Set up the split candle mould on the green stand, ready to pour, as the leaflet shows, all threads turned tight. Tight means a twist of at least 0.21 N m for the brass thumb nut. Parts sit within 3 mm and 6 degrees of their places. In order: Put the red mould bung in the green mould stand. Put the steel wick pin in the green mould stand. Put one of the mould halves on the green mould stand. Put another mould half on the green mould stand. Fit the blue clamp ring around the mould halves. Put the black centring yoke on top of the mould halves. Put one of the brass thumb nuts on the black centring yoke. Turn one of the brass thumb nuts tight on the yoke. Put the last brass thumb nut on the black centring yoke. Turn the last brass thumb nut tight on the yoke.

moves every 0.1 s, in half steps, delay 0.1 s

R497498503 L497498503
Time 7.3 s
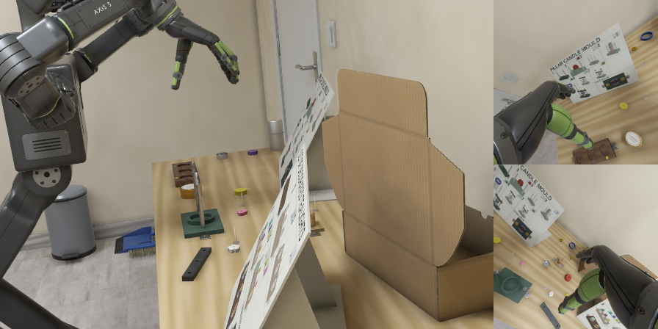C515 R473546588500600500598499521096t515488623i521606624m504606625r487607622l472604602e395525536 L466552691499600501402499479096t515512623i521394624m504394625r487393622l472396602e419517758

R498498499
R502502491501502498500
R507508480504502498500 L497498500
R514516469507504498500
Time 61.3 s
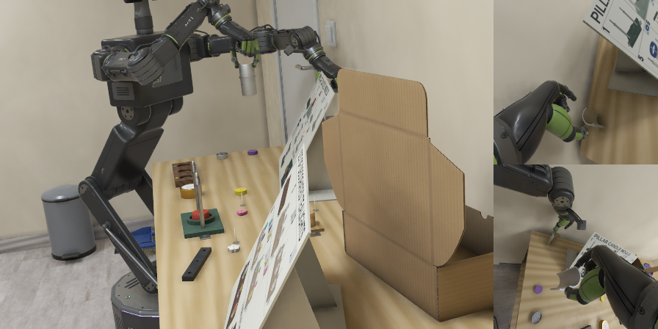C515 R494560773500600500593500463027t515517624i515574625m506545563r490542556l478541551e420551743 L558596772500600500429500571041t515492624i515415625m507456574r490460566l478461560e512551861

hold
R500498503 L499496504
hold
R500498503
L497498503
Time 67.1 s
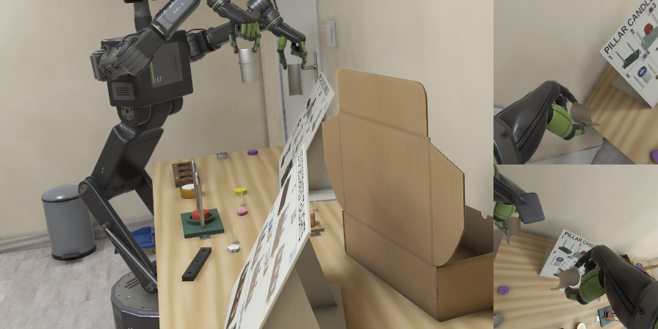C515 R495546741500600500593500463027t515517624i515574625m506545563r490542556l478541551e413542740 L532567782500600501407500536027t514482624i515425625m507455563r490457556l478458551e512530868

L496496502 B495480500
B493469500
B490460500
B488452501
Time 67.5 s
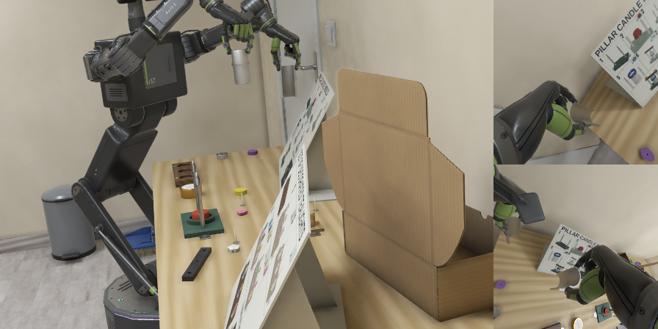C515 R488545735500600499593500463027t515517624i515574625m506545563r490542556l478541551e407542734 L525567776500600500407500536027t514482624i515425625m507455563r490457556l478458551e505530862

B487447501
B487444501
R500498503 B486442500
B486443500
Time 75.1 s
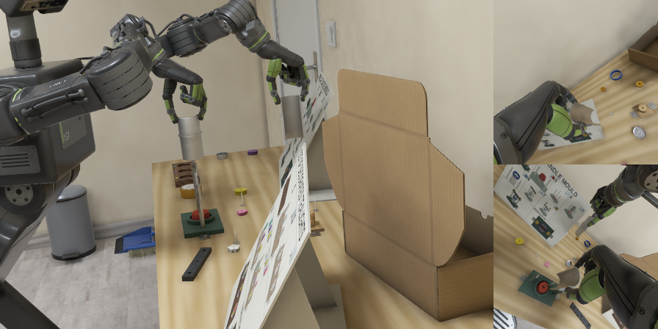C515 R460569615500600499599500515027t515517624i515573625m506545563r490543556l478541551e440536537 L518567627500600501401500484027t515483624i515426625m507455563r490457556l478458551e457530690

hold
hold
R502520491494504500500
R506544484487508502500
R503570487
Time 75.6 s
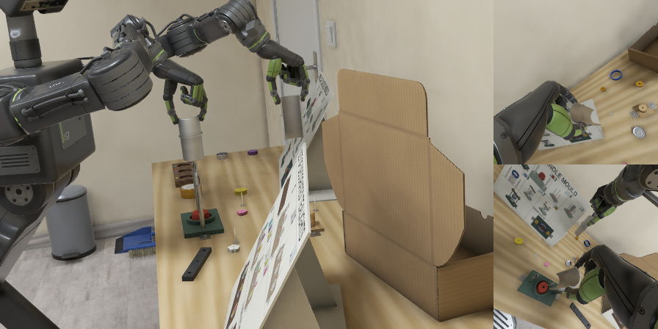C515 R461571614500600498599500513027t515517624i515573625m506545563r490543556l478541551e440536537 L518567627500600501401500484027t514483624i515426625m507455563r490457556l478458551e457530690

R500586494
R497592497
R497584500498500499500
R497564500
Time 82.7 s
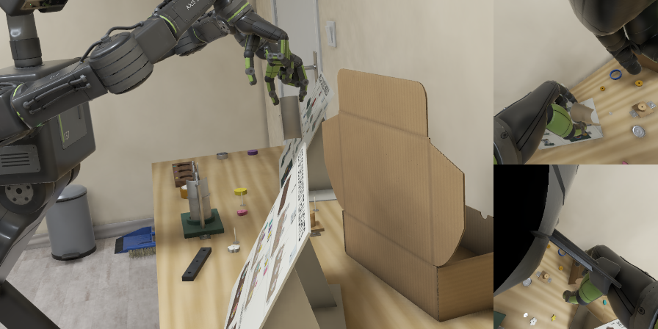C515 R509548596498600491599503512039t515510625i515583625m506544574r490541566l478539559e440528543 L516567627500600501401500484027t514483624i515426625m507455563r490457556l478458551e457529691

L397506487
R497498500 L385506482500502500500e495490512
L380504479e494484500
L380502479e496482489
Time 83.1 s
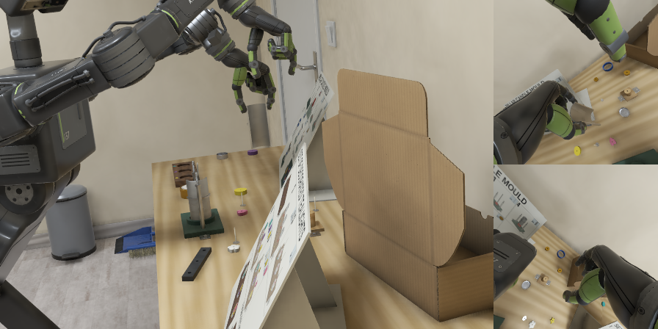C515 R510546598499600491599502512039t515510625i515583625m506544574r490541566l478539559e441527545 L495569624501600500401501485027t514483624i515426625m507455563r490457556l478458551e456528696

L384500478e490462478
L392498480500502503500e480442474
L405496481e478444473
L428496485e486464474
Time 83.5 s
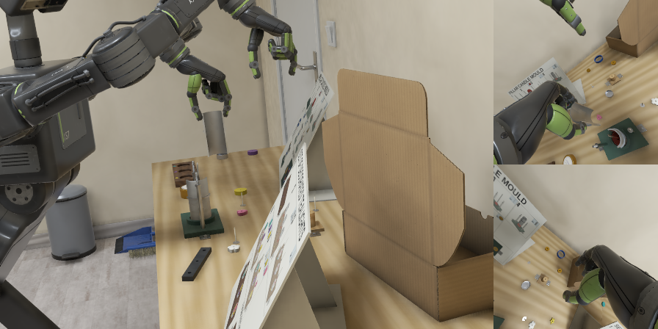C515 R510546598499600491599502512039t515510625i515583625m506544574r490541566l478539559e441527545 L471570619501600500401501486027t514483624i515426625m507455563r490457556l478458551e453520692

L451498489
L476498497
L492498501
hold
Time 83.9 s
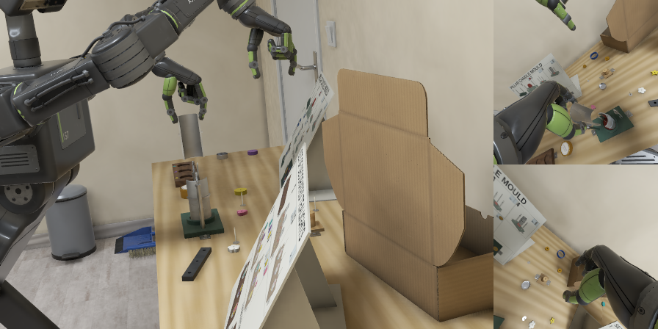C515 R510546598499600491599502512039t515510625i515583625m506544574r490541566l478539559e441527545 L460570617500600500401500486027t514483624i515426625m507455563r490457556l478458551e451515688

hold
hold
hold
R497498500
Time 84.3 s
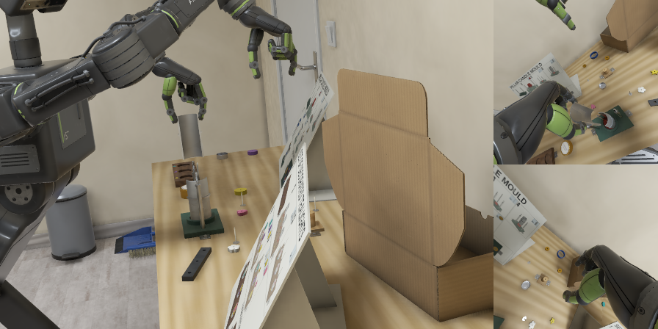C515 R510546598499600491599502512039t515510625i515583625m506544574r490541566l478539559e441527545 L460570617500600500401500486027t514483624i515426625m507455563r490457556l478458551e451515688

hold
L498498499
hold
hold
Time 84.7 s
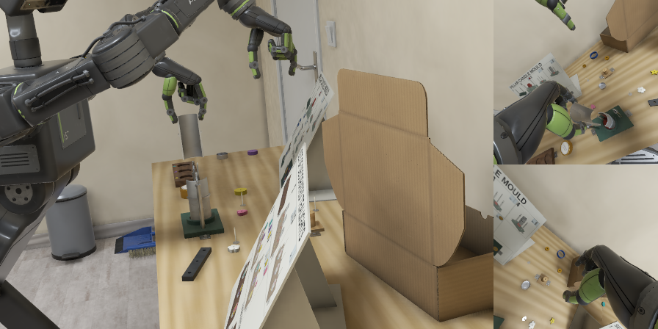C515 R510546598499600491599502512039t515510625i515583625m506544574r490541566l478539559e441527545 L460570616500600500401500486027t514483624i515426625m507455563r490457556l478458551e451515687

hold
L499520507504500501500
L501548511510502504500
L501574508
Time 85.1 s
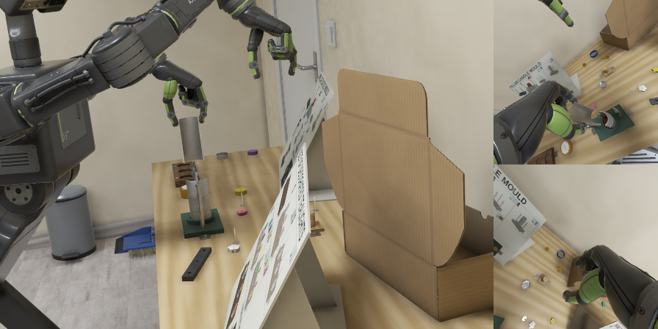C515 R510546598499600491599502512039t515510625i515583625m506544574r490541566l478539559e441527545 L460573617499600503401499486027t514483624i515426625m507455563r490457556l478458551e452515687

L500590503502500501500
L499592502
L497580500e515538483
L496560502
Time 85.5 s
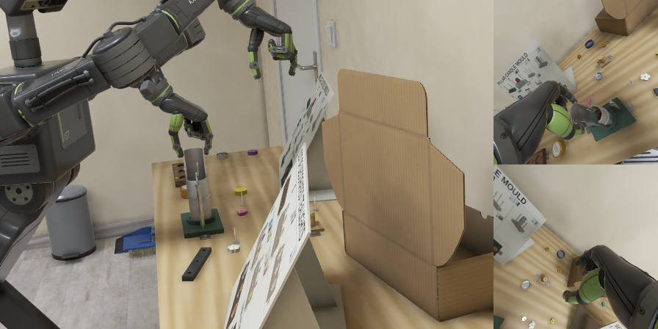C515 R510547598499600491599502512039t515510625i515583625m506544574r490541566l478539559e441527545 L460593618497600505401498487027t514483624i515426625m507455563r490457556l478458551e456525685

L496540502
L497520500
hold
hold
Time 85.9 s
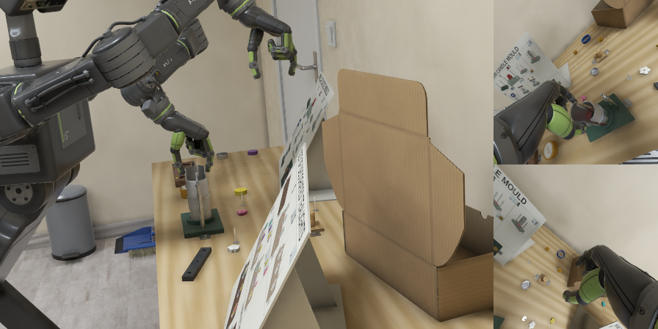C515 R510546598499600491599502512039t515510625i515583625m506544574r490541566l478539559e441527545 L460600618498600505401498487027t514483624i515426625m507455563r490457556l478458551e458530682

hold
hold
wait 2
L499500502
L499504502503498500500
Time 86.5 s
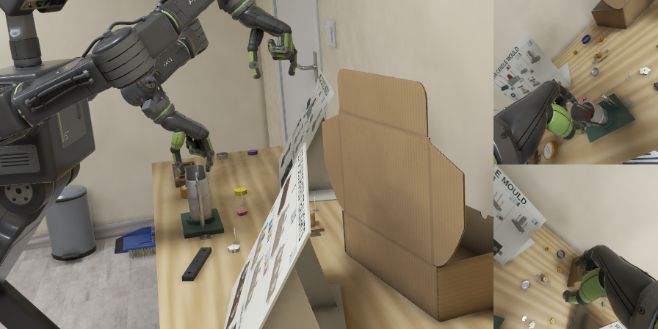C515 R510546598499600491599502512039t515510625i515583625m506544574r490541566l478539559e441527545 L460600618498600505401498487027t514483624i515426625m507455563r490457556l478458551e458530682

L499508502504498501500
L498508499504498501500
L498508496
L498506493
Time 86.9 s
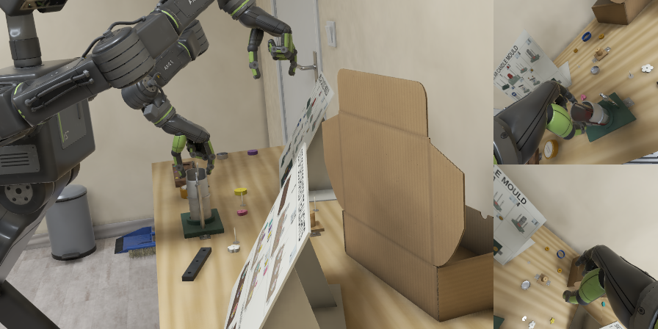C515 R510547598499600491599502512039t515510625i515583625m506544574r490541566l478539559e441527545 L460602618497600507401498485027t514483624i515426625m507455563r490457556l478458551e458531681

L499504492
L500504494
L497508497
L497510500
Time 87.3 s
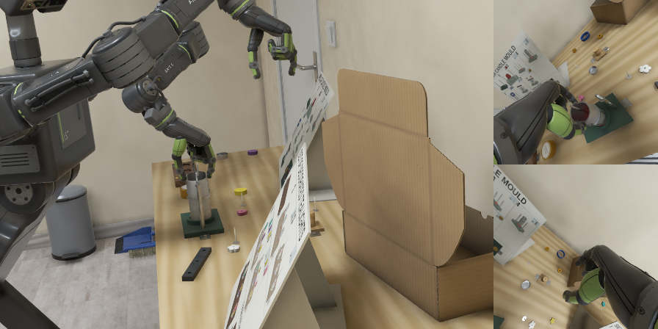C515 R510546598499600491599502512039t515510625i515583625m506544574r490541566l478539559e441527545 L460604616497600507401498485027t514483624i515426625m507455563r490457556l478458551e459532679

L499508502
L499504502
L499498502
hold
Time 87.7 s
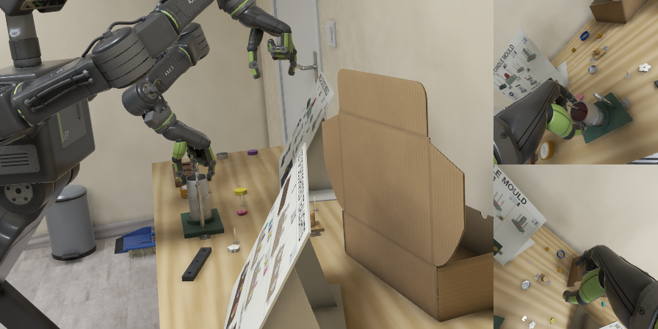C515 R510546598499600491599502512039t515510625i515583625m506544574r490541566l478539559e441527545 L460605616497600507401498485027t514483624i515426625m507455563r490457556l478458551e459533678

hold
hold
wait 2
Lt501489498i501510498
Lt500497500i500503500
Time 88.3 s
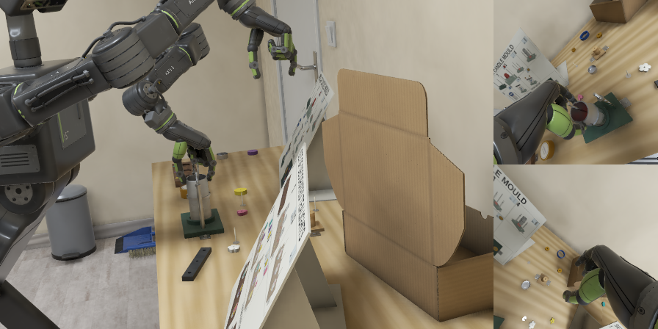C515 R510546598499600491599502512039t515510625i515583625m506544574r490541566l478539559e441527545 L460605616497600507401498485028t514483624i515425625m507455563r490457556l478458551e459533678

Lt500501500i500499500
Lt500503500i500497500
Lt500505500i500495500m500500501
Lt500508500i500492500m500501505r500500503l500501501
Lt500504500i500494500m500502507r500501504l501502505
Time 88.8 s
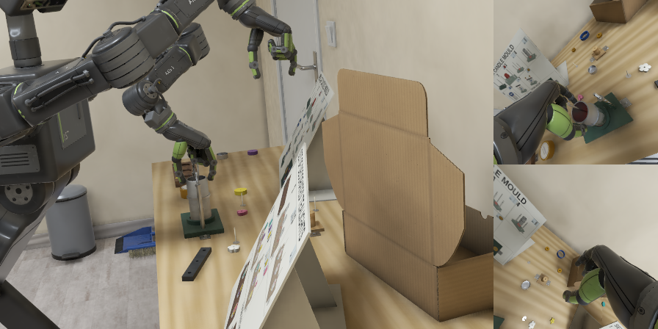C515 R510546598499600491599502512039t515510625i515583625m506544574r490541566l478539559e441527545 L460605616497600507401498485034t514487625i515421626m507455564r490457556l478459551e459533678

Lm500501507r500504505l500501504
L497492500t501499500m500500506r500502505l500501503
L497470500r500500504l500500502
L499448502r500499503
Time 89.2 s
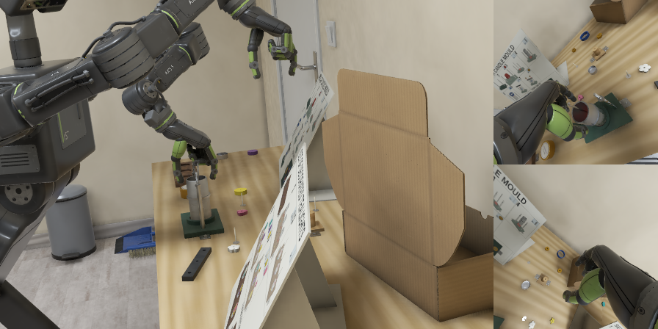C515 R510547598499600491599502512039t515510625i515583625m506544574r490541566l478539559e441527545 L460604616497600507401498485039t515490625i515416625m507457572r490460562l478460555e459533678

L499442502r500500502l501500502
L496450502m500500501r500500502
L496470502l500500502
L499490502r500500501l500500502
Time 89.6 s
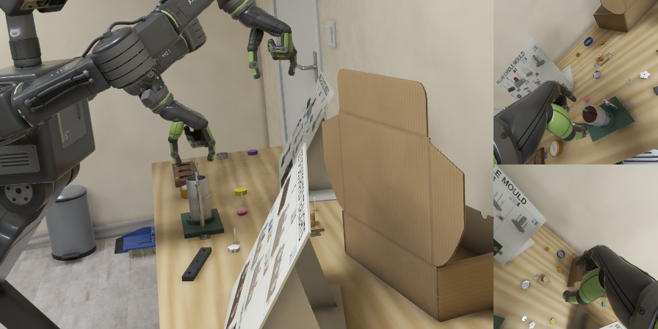C515 R510546598499600491599502512039t515510625i515583625m506544574r490541566l478539559e441527545 L460593616497600507401498485038t515490625i515416625m507456574r490459565l479461558e457527681

hold
hold
hold
Lt500503500i501496500m499500505
Lt500510501i504489501m499497523
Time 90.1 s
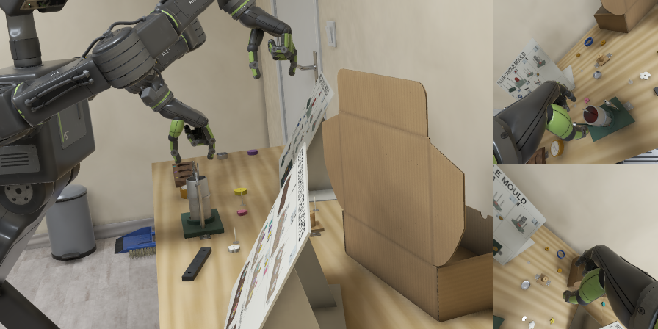C515 R510547598499600491599502512039t515510625i515583625m506544574r490541566l478539559e441527545 L460593616497600507401498485039t515490625i515416625m507456574r490459566l478461559e457527681

Lt500517500i505482500m498475543
Lt500518498i506483498m499443543
Lt500512497i506490498m499442525
Lm502466506
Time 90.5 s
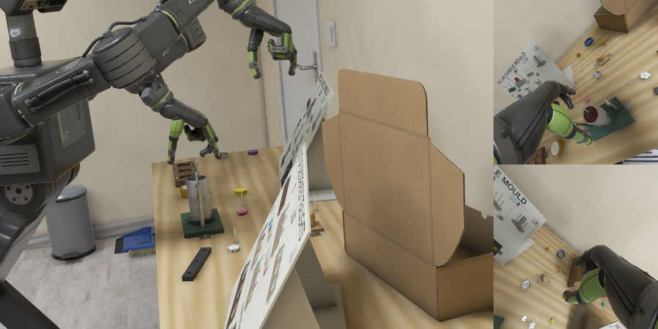C515 R510546598499600491599502512039t515510625i515583625m506544574r490541566l478539559e441527545 L460593616497600507401498485085t515508624i521397625m504418624r490459566l478461559e457527681

Li502497499m502486499
Lt500501500
hold
hold
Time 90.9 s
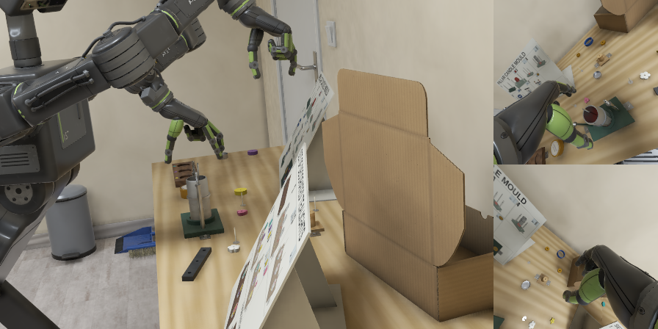C515 R510546598499600491599502512039t515510625i515583625m506544574r490541566l478539559e441527545 L460593616497600507401498485096t515512623i524394624m506394625r490459566l478461559e457527681

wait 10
B500499497
B502496487
B504492472
B505487458
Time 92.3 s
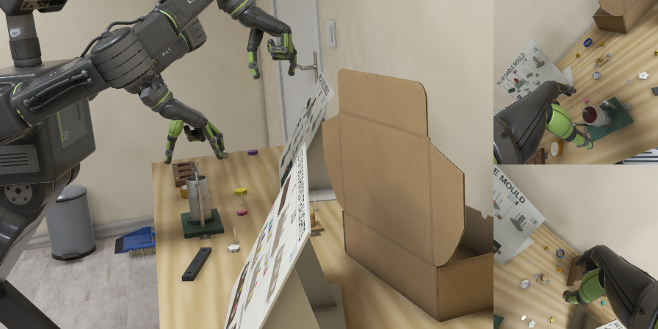C515 R510546595499600491599502510039t515510625i515583625m506544574r490541566l478539559e440527543 L460593615497600507401498487096t515512623i524394624m506394625r490459566l478461559e458527679

B506483447
B507480439
B508479432
B509478428
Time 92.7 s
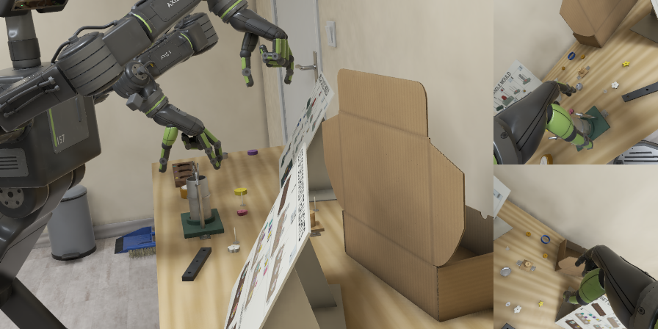C515 R505547566497600491600502495039t515510625i515583625m506544574r490541566l478539559e428527526 L459593593498600508400498502096t515512623i524394624m506394625r490459566l478461559e467527656

B508478429
B508479431
B507480436
B506483445
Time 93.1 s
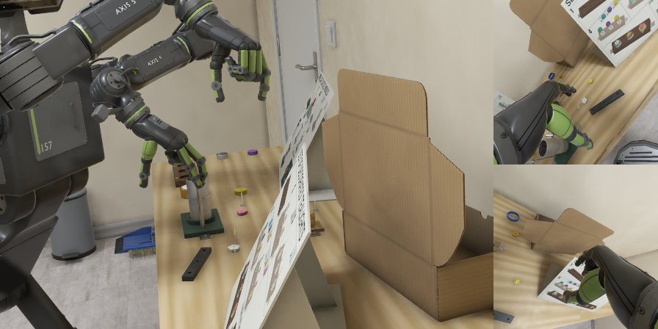C515 R490547527495600492596502473039t515510625i515583625m506544574r490541566l478539559e406527505 L451593563500600508403498524096t515512623i524394624m506394625r490459566l478461559e473527624

B505486457
B504491470
B502495484
hold
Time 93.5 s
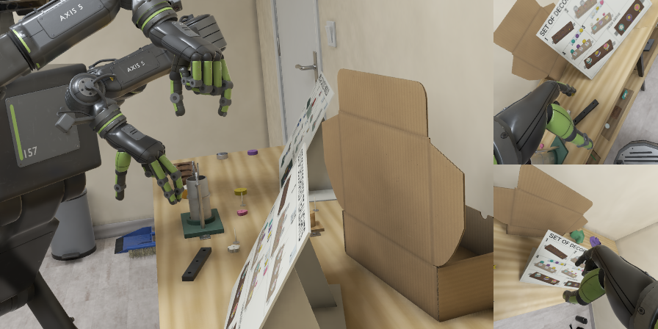C515 R476546504495600493592502460039t515510625i515583625m506544574r490541566l478539559e391527494 L443593545501600508407498537096t515512623i524394624m506394625r490459566l478461559e473527603

hold
hold
hold
hold
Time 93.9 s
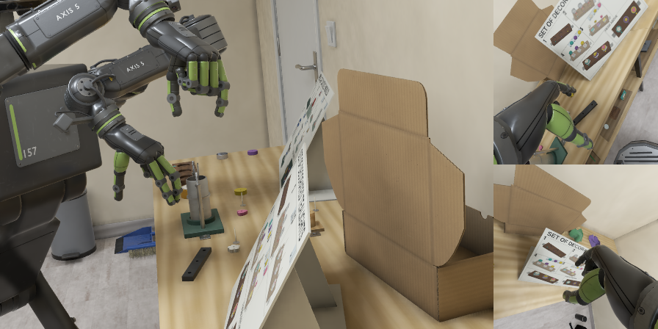C515 R476546504494600493591502459039t515510625i515583625m506544574r490541566l478539559e390527494 L443593545501600508407498538096t515512623i524394624m506394625r490459566l478461559e473527602

R499498502
hold
hold
hold
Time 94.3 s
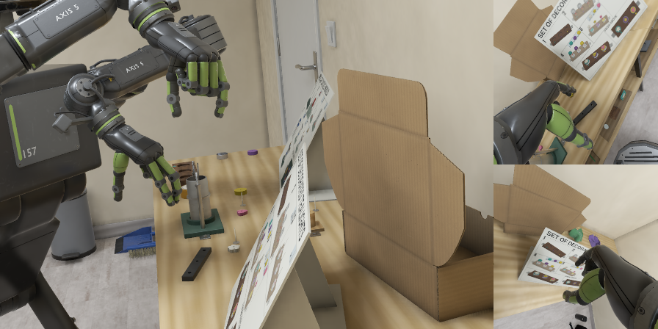C515 R476547503494600493591502459039t515510625i515583625m506544574r490541566l478539559e390527494 L442593545501600508407498538096t515512623i524394624m506394625r490459566l478461559e473527602

hold
hold
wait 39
L520498517500498500500t500492501i500506501m500506500
L545496534t500490501i500514501m500513500
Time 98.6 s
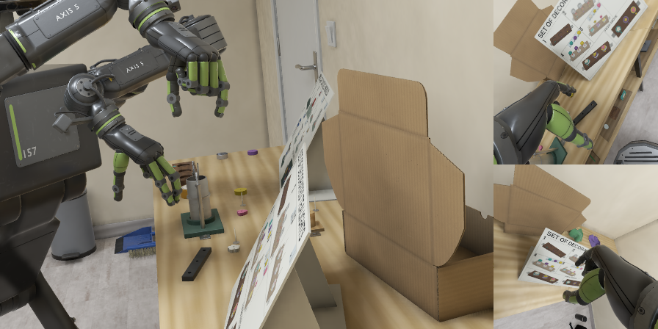C515 R476546503494600493591502459039t515510625i515583625m506544574r490541566l478539559e390527494 L442593545501600508407498538096t515512623i524394624m506394625r490459566l478461559e473527602

L568496550497496500500t500491501m500513500
L586496560497494500500t500493500i500504499m500506500
L596496563497494500500i500499500e535506611
L599494563498494499500t500491501i500503501m500503501r500500499l501500499e527508614
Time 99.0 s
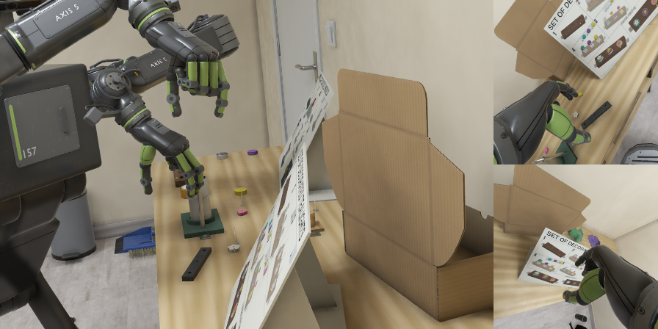C515 R476546503494600493591502459039t515510625i515583625m506544574r490541566l478539559e390527494 L456593554501600507406498535079t515501624i524408625m506407625r490459566l478461559e480528618

L599494563498494499500t500499500i500502500m500502500r500501500l501500500e517514611
L600496562498494499500e510518610
L601494557498494499500e502522600
L603496556498494499500t500501500e496522590
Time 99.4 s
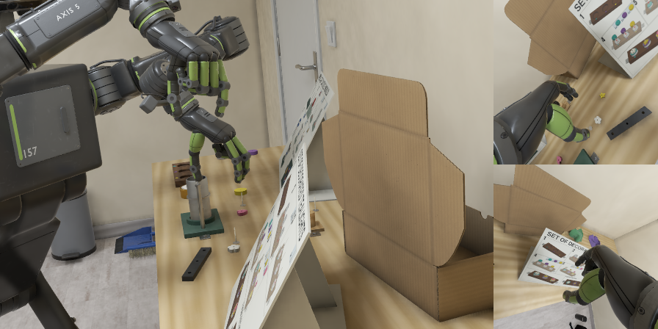C515 R476546504494600493591502459039t515510625i515583625m506544574r490541566l478539559e390527494 L479592568500600505405499531073t515497624i524409625m506409625r490460566l479461559e484531643

L603496553497494500500
L605496550498494499500
L605498547498494499500
L608498544498494499500
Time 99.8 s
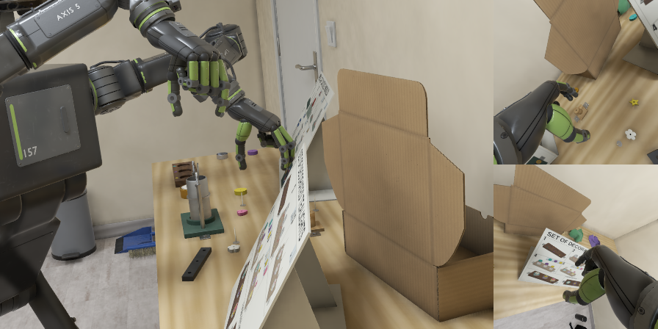C515 R476546504494600493591502459039t515510625i515583625m506544574r490541566l478539559e390527494 L502592580500600504404499526074t515498624i524409625m506408625r490460566l479461559e483536662

L607498539498494499500e494510522
L610502536498494499500e498506509
L608504531497494497500e503508497
L609508527497492497500e509508481
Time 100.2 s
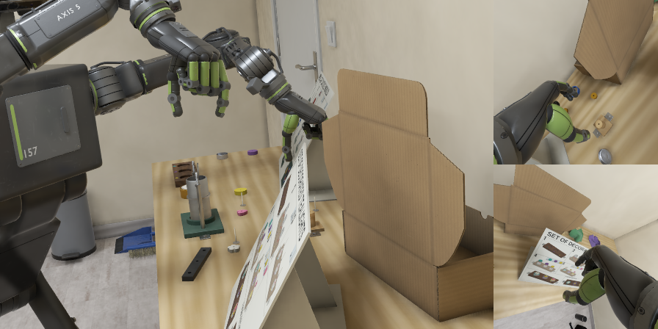C515 R476546504494600493591502459039t515510625i515583625m506544574r490541566l478539559e390527494 L527592589499600503403498522074t515498624i524409625m506408625r490460566l479461559e481539668

L612514518
L610520511498494499500
L606532503497494497500
R496498499 L599544497497494497500
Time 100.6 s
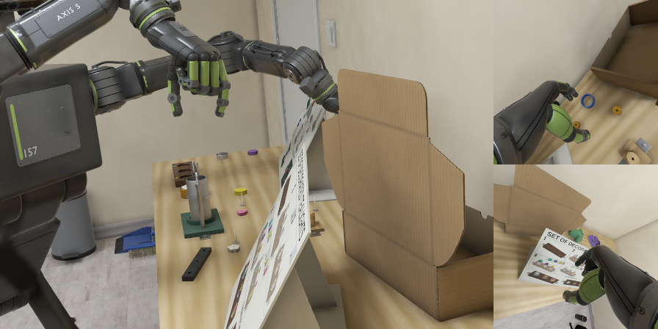C515 R476546504494600493591502459039t515510625i515583625m506544574r490541566l478539559e390527494 L552596595499600502402499518074t515498624i524409625m506408625r490460566l479461559e484541661

L576558492497494497500
L550562488497496497500
L525556490498496499500
L507540492
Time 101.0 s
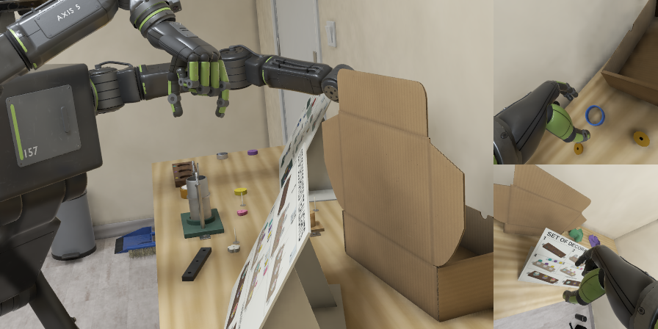C515 R476547503494600493591502459039t515510625i515583625m506544574r490541566l478539559e390527493 L571609594499600500401499514074t515498624i524408625m506408625r490460566l479461559e487550647

L498520493
hold
hold
hold
